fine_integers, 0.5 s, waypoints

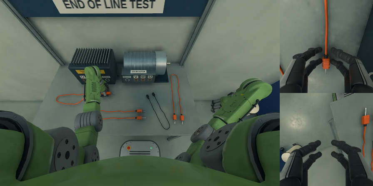R 339 -491 127, 0 0 -100, 30 95 0, 26, tips 18 -21 146, 18 21 146, -18 21 146, -18 -21 146. L 518 279 17, 1 -3 -100, 100 2 1, 21, tips 18 18 146, 18 -19 147, -18 -19 147, -18 19 146. Base. Head 0 61. Camera 99 0 771, 49 0 -87, 0 -100 0
33930,-49084,12684,-4720,-31044,16,2622,1842,-2132,14642,1842,2089,14649,-1842,2089,14649,-1842,-2138,14637,51776,27867,1675,21844,22251,-233,2104,1814,1820,14645,1842,-1883,14660,-1842,-1892,14661,-1842,1917,14636,0,0,0,47,10611

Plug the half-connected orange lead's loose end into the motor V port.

33944,-49017,12717,-4558,-31134,40,2625,1842,-2169,14657,1842,2161,14651,-1842,2162,14651,-1842,-2197,14646,51765,27859,1687,21833,22248,-223,426,1813,1037,14644,1842,-1008,14564,-1842,-1323,14599,-1842,1523,14588,27,4,-7,59,10603
